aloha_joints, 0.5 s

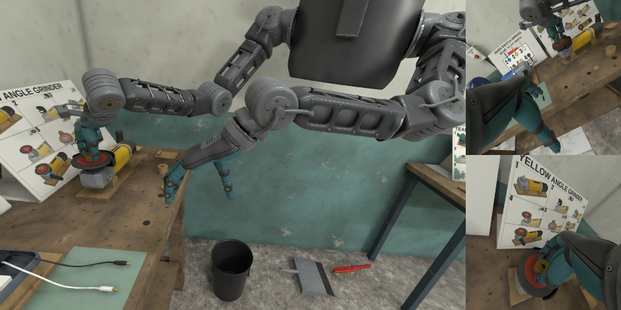R joints 32 19 7 68 -27 -100 84, 554 -552 131, 0 -4 -100, -26 -97 3, 27, tips 15 25 124, 26 66 125, 7 69 125, -10 43 56. L joints 57 -5 -63 59 53 -58 -10, 577 -174 164, 0 1 -100, -46 89 1, 96, tips 15 12 123, 21 -106 124, 4 -106 125, -13 -107 122. Torso joints 526. Base. Camera 891 15 427, -83 -35 -43, -43 90 10
[0.987, -0.083, -1.101, 1.028, 0.917, -1.012, -0.180, 1.00, 0.015, 0.012, 0.123, 0.021, -0.106, 0.124, 0.004, -0.106, 0.125, -0.013, -0.107, 0.122, 0.554, 0.326, 0.117, 1.192, -0.478, -1.753, 1.461, 0.28, 0.015, 0.025, 0.124, 0.026, 0.066, 0.125, 0.007, 0.069, 0.125, -0.010, 0.043, 0.056, 0.526, 0.000, 0.000, 0.000]

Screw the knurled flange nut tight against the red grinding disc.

[0.986, -0.081, -1.101, 1.029, 0.918, -1.012, -0.180, 1.00, 0.015, 0.012, 0.123, 0.021, -0.106, 0.124, 0.004, -0.106, 0.125, -0.013, -0.107, 0.122, 0.893, 0.286, 0.218, 0.658, -0.613, -1.894, 1.987, 0.12, 0.021, 0.061, 0.109, 0.022, 0.047, 0.119, 0.006, 0.050, 0.117, -0.010, 0.042, 0.056, 0.526, 0.000, 0.000, 0.000]
